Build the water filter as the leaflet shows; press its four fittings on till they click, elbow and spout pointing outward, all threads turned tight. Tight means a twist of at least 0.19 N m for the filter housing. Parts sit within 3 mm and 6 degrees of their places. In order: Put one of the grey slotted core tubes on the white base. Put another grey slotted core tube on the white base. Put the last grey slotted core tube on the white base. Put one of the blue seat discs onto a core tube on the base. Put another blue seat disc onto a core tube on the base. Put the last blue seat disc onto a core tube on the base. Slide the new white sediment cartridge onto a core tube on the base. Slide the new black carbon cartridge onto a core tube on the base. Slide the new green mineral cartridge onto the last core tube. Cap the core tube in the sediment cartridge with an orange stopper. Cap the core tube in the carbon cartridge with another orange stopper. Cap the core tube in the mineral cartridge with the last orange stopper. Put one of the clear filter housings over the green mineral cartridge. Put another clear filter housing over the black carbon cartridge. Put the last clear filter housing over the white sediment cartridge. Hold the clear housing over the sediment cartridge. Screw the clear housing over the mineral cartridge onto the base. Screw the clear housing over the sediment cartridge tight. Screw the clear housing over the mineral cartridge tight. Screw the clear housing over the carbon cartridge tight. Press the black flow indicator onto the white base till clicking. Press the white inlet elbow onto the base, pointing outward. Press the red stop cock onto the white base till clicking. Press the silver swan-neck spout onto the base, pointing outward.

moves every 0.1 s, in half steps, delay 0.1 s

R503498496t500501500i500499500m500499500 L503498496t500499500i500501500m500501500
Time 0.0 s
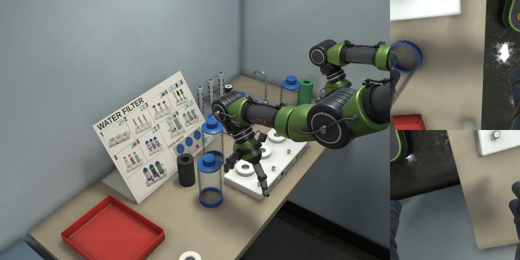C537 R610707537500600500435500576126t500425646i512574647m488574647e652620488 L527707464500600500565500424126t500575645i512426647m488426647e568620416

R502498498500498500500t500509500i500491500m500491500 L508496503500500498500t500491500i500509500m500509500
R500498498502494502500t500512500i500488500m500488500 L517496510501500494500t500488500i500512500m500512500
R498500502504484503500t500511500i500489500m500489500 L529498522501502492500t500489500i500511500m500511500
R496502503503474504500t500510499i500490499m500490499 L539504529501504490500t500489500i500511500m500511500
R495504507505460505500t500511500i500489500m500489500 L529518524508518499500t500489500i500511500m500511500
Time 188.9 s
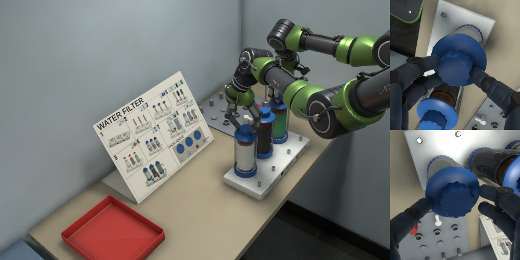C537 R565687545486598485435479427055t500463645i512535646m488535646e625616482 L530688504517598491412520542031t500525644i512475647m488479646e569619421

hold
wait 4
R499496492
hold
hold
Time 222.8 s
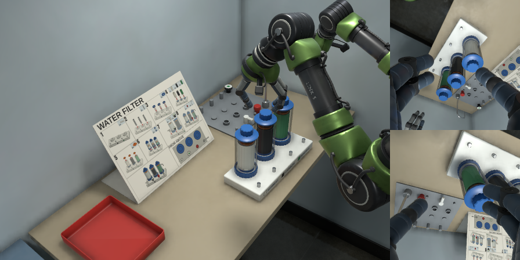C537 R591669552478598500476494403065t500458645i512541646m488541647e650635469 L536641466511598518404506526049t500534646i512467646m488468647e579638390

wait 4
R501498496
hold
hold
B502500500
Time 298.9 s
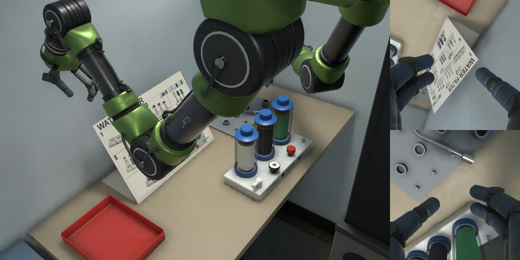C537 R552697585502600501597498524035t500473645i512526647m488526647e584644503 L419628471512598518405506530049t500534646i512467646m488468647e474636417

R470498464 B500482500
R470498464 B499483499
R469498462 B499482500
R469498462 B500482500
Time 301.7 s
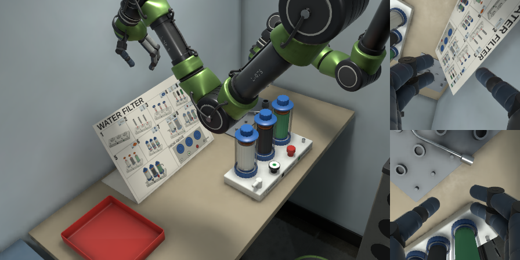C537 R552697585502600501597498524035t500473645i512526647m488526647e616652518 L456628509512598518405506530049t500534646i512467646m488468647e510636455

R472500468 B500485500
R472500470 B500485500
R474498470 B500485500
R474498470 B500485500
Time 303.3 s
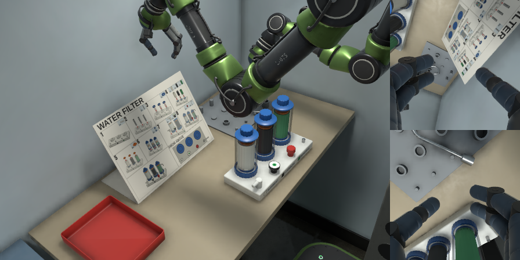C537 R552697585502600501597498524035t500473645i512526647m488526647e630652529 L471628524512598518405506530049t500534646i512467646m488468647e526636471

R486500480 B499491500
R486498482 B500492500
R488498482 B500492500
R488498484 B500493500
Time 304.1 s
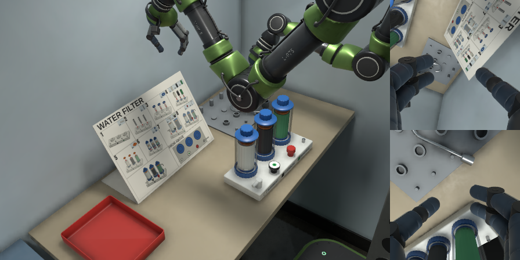C537 R552697585502600501597498524035t500473645i512526647m488526647e634652533 L475629529512598518405506530049t500534646i512467646m488468647e530636476

R493498489 B500495500
R493498491 B500496500
R495498491 B500497500
R495498493 B500497500
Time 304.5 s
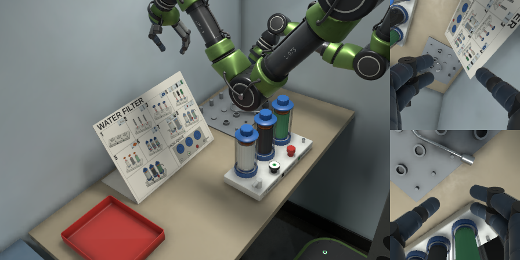C537 R552697585502600501597498524035t500473645i512526647m488526647e635652535 L476628531512598518405506530049t500534646i512467646m488468647e532636477

R497500494
R499500496 B500498500
R499498496
hold
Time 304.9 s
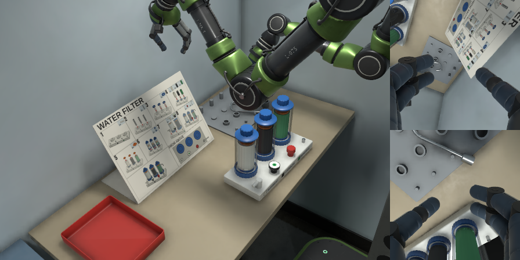C537 R552697585502600501597498524035t500473645i512526647m488526647e635652535 L477628531512598518405506530049t500534646i512467646m488468647e532636478

R500498498
hold
hold
R504506501500492500500
R506516503500482500500
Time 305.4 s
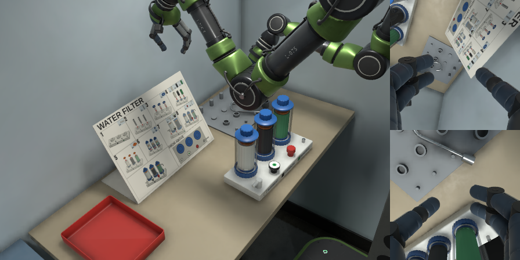C537 R552697585502600501597498524035t500473645i512526647m488526647e635652535 L477628531512598518405506530049t500534646i512467646m488468647e532636478

R511536509500462500500
R514554516500442500500
R519576521498418500500
R525592525498402500500
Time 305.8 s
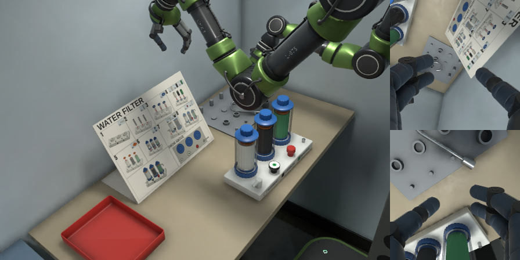C537 R553701586502600501592498539035t500473645i512526647m488526647e634652537 L477628531512598518405506530049t500534646i512467646m488468647e532636478

R527596526498396502500
R527592524498398502500
R524578519497412504500
R520564515498426502500
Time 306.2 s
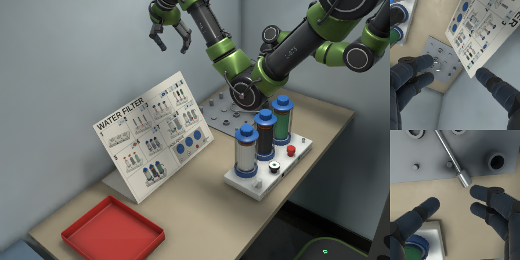C537 R556716590501600501559498580035t500473645i512526647m488526647e628649544 L477629531512598518405506530049t500534646i512467646m488468647e532636478

R515544510498446502500
R509530505498464500500
R506516503498480500500
hold
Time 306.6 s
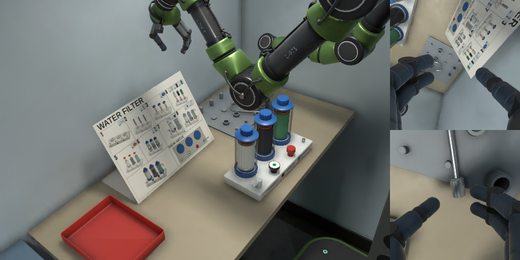C537 R559725593500600500529500596035t500473645i512526647m488526647e623646550 L477628531512598518405506530049t500534646i512467646m488468647e533636478

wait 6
R502498500
hold
hold
R502512500t500501500i500499500m500499500
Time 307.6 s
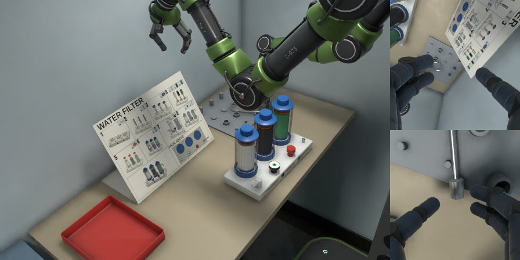C537 R559726593500600500525500597035t500473645i512526647m488526647e622645551 L477628531512598518405506530049t500534646i512467646m488468647e533636478

R502526500502502500500t500504499i500496499m500496499
R504540499t500501500i500499500m500499500
R504546499t500504499i500496499m500496499
R502544498t500500501i500499500m500499500
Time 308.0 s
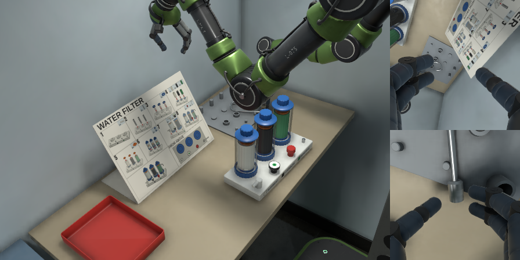C537 R559729593500600500526500597031t500475645i512524646m488523646e621645552 L477628531512598518405506530049t500534646i512467646m488468647e533636478

R502536498i500500501m500501501
R502526500m500502501
R502516498i500501500m500501500
hold
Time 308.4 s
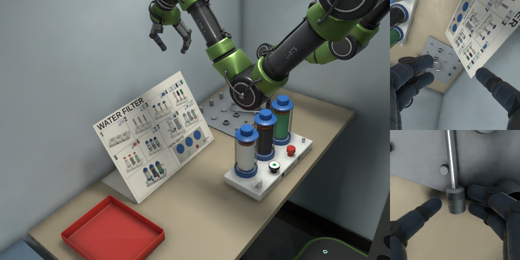C537 R559736593500600500526500597031t500475646i512523647m488524647e619643554 L477628531512598518405506530049t500534646i512467646m488468647e533636478

hold
hold
hold
R502500500t500505500i500496500m500495500
hold
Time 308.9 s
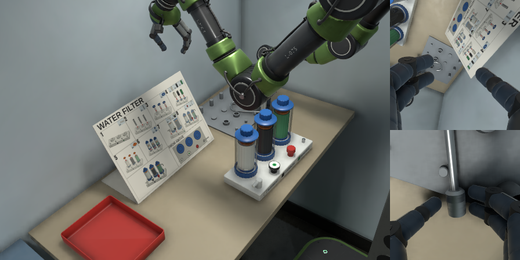C537 R559737593500600500526500597031t500475646i512524646m488524646e619643555 L477628531512598518405506530049t500534646i512467646m488468647e533636478

Rt500505500i500496500
R502500500t500505500i500496500m500495500
R502500500t500505500i500496500
Rt500505500i500496500m500496500
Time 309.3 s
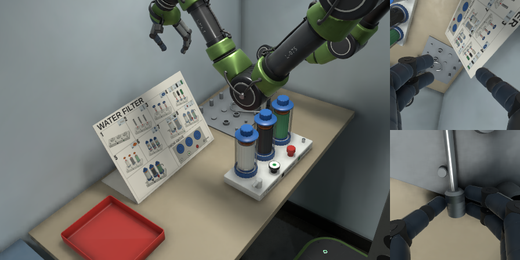C537 R559737594500600501526499597020t500482646i512519646m488518646e619643555 L477628531512598518405506530049t500534646i512467646m488468647e533636478

Rt500502499i500499500m500499500
Rt500510496i500494498m500493498
Rt500518491i500487495m500487495
Rt500523489i500482493m500482493
R502500498m500482493
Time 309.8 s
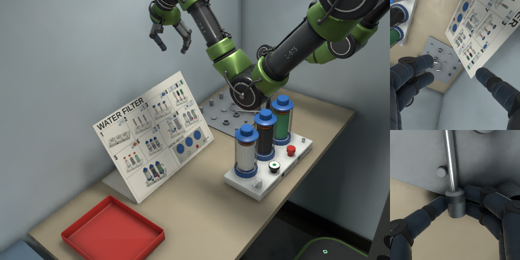C537 R559737594500600501526499597016t500484645i512518646m488517646e619643555 L477628531512598518405506530049t500534646i512467646m488468647e533636478

Rt500520490
hold
Ri500482493
R502498498
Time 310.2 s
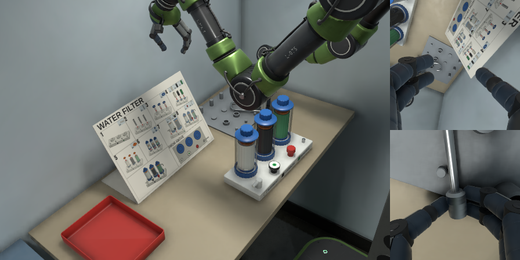C537 R559737594500600501526499597013t500486644i512517646m488517646e619643555 L477628531512598518405506530049t500534646i512467646m488468647e532636478

R502488498
R502474498
R502450500500500502500
R504436501501502506500t500518492m500482492
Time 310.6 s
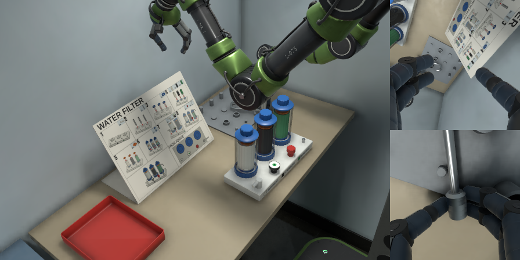C537 R559736594500600501526499597013t500487643i512517646m488516646e619643554 L477629531512598518405506530049t500534646i512467646m488468647e532636478

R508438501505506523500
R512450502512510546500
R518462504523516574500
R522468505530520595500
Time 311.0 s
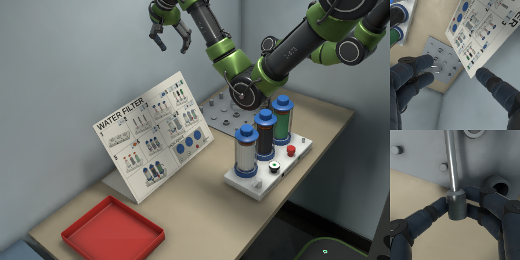C537 R560727594491600503528500596012t500487643i512517646m488515645e627648548 L477629531512598518405506530049t500534646i512467646m488468647e532636478

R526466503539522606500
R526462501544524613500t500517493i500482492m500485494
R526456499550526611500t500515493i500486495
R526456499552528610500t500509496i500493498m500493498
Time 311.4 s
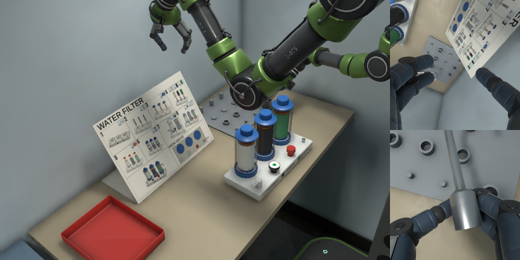C537 R562722595444580522538501593000t500498639i512506642m488505641e646654530 L477628531512598518405506530049t500534646i512467646m488468647e532636478

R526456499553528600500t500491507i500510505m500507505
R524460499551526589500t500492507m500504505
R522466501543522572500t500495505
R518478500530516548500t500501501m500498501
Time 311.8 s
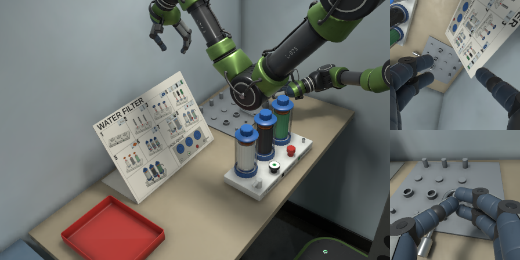C537 R564714595417531546549502587000t500494644i512511645m488509645e653654518 L477628531512598518405506530049t500534646i512467646m488468647e532636478

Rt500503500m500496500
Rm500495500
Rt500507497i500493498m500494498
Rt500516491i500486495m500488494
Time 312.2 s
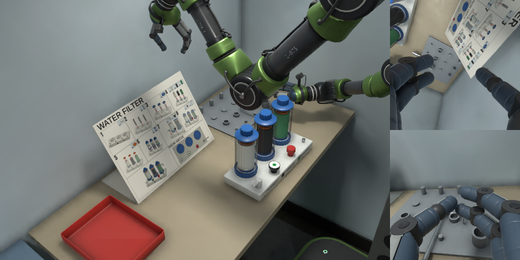C537 R566710596416507554554501584000t500494645i512515646m488506647e652654519 L477628531512598518405506530049t500534646i512467646m488468647e532636478

Rt500521487i500481492m500484491
Rt500515491i500488495m500487493
R498496502497500496500t500508495i500495498m500492496
R495494507493502491500t500489501i500508501m500508500
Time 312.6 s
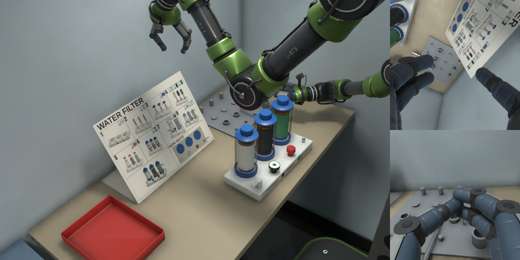C537 R566710596416506554554501584000t500501642i512506644m488504645e652654519 L477628531512598518405506530049t500534646i512467646m488468647e532636478

R486486516484504480500t500473504i500519503m500522502
R476478527474506468500t500471504i500521503m500524502
R465468538464506455500t500479502
R456460547457508446500
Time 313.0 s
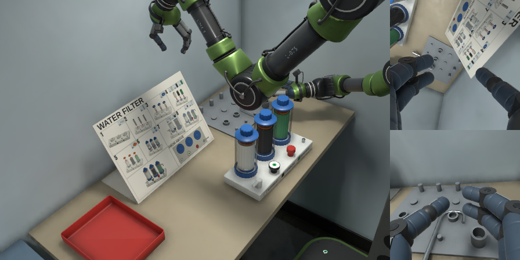C537 R564709598418517554556502583024t500480645i512521646m488520647e653654517 L477628531512598518405506530049t500534646i512467646m488468647e532636478

R451454552452510437500t500498500m500502500
R447450554449512431500
R441446553442514422500
R436440556435516413500
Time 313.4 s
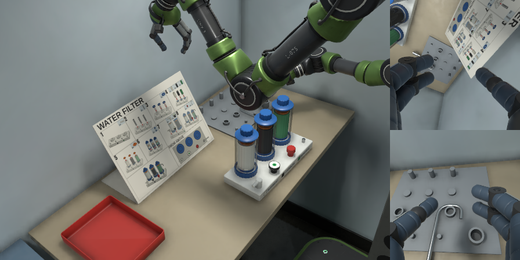C537 R556704605431554548559504580040t500471645i512528647m488528647e651654522 L477628531512598518405506530049t500534646i512467646m488468647e532636478

R432434554432516406500
R435428552430518404500
R442430541435516411500
R451434532444516422500
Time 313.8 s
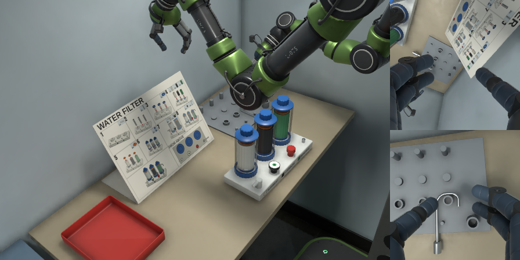C537 R546697613468591526566502575039t500471645i512528647m488528647e631649546 L477628531512598518405506530049t500534646i512467646m488468647e532636478

R465446520457512440500
R478458511471508458500
R489474505483504476500
hold
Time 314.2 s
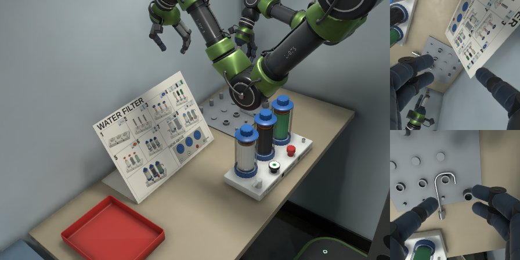C537 R540688617505600501571496570039t500471645i512528647m488528647e610634566 L477629531512598518405506530049t500534646i512467646m488468647e533636478

R500494498
hold
hold
B498500500
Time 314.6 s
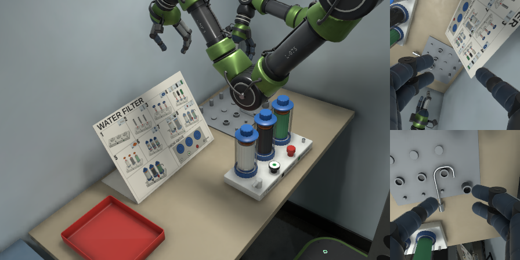C537 R540687617510599497571495570039t500471645i512528647m488528647e607630569 L477628531512598518405506530049t500534646i512467646m488468647e533636478

B490503500
B475507500
B460510500
B449512500
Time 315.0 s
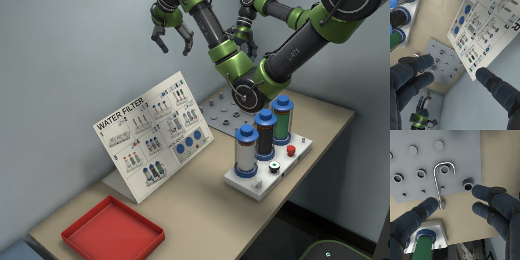C537 R543688613511599496571495570039t500471645i512528647m488528647e610630564 L480629527512598517405507530049t500534646i512467646m488468647e535636474

B444514500
B444515500
B449513500
B460510500
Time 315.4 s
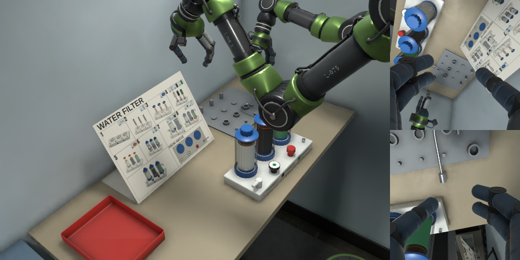C537 R557686591510599498571495570039t500471645i512528647m488528647e622631545 L495628504511598518405505530049t500534646i512467646m488468647e548636455

B475506500
B490503500
hold
hold
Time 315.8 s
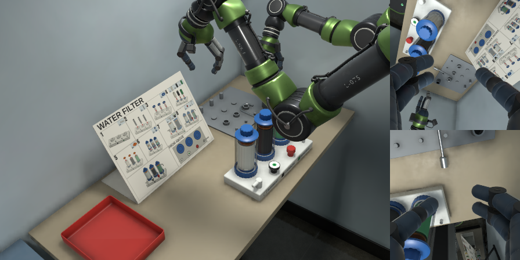C537 R562686583510599497571495570039t500471645i512528647m488528647e628630536 L499628497512598518405506530049t500534646i512467646m488468647e554636445

hold
hold
hold
hold
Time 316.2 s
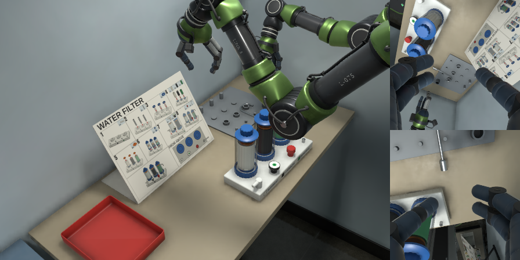C537 R561687585510599497571495570039t500471645i512528647m488528647e628630535 L498629498512598518405506530049t500534646i512467646m488468647e554636445

hold
hold
hold
hold
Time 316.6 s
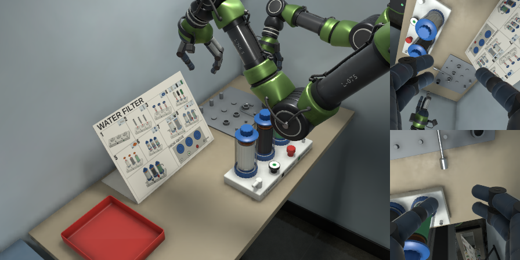C537 R561687584510599497571495570039t500471645i512528647m488528647e628630535 L498628498512598518405506530049t500534646i512467646m488468647e554636444

hold
hold
hold
R502506498e496502503 L502506498e498506502
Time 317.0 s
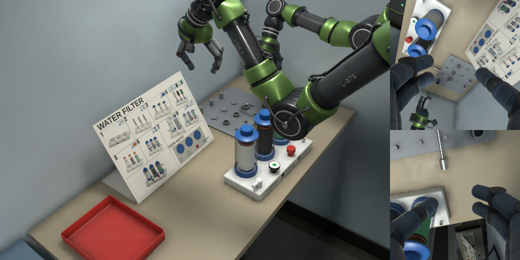C537 R561687584510599497571495570039t500471645i512528647m488528647e629630535 L499628498512598518405506530049t500534646i512467646m488468647e554636445

R500520500e495516505 L500522500e498520502
R500538500e496534503 L500540500e498538502
R502554498e496548503 L502556498e500552500
R502568498e497554504 L502568498e504562497
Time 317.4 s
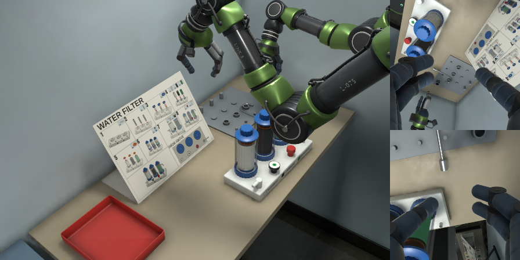C537 R561691584510599497571495570039t500471645i512528647m488528647e628633535 L498632498512598518405506530049t500534646i512467646m488468647e554639444

R502568498e497554504 L502566498e502562498
R502562498e496554503 L502562498e500560500
R502560498e496554503 L502560498e500558500
R502558498e496554503 L502558498e500558500
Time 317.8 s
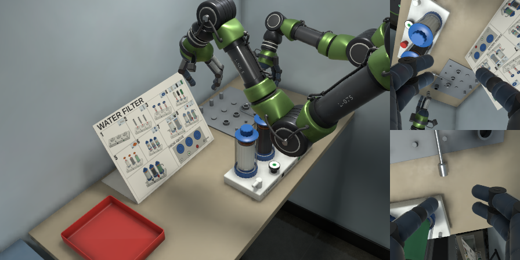C537 R561701584510599497571495570039t500471645i512528647m488528647e628642535 L498643498512598518405506530049t500534646i512467646m488468647e555648444

R502556498e497554504 L502556498e498556502
R502556498e496554503 L502556498e498556502
R502554498e496554503 L502554498e498556502
R502556498e496554503 L502556498e498556502
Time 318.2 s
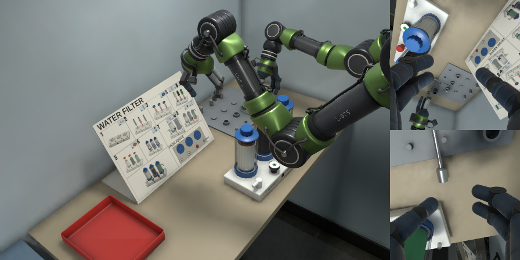C537 R561710584510599497571495570039t500471645i512528647m488528647e628651535 L499652498512598518405506530049t500534646i512467646m488468647e555657444

R502552498e496554503 L502554498e496556503
R500544498e496556503 L500546498e493552507
R500530498e496542503 L500530498e491538507
hold
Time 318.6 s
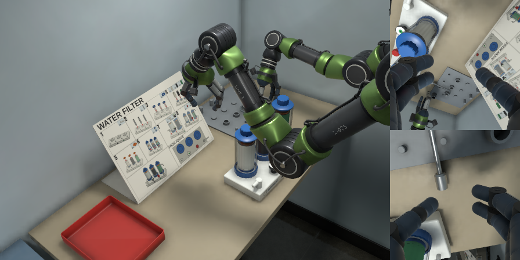C537 R561719584510599497571495570039t500471645i512528647m488528647e628660535 L498660498512598518405506530049t500534646i512467646m488468647e555666444

L502504498
hold
hold
hold
